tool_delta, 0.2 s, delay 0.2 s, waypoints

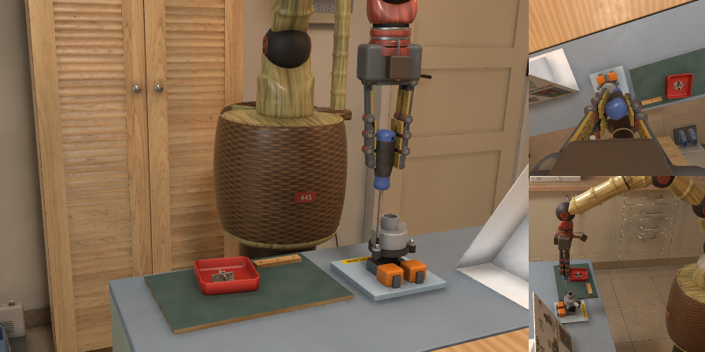R 201 206 933, 2 100 -1, -98 2 -18, 32. Base. Camera 445, 0 26 97, 100 -2 0

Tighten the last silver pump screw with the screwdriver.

R497502504499501601490 B501499500
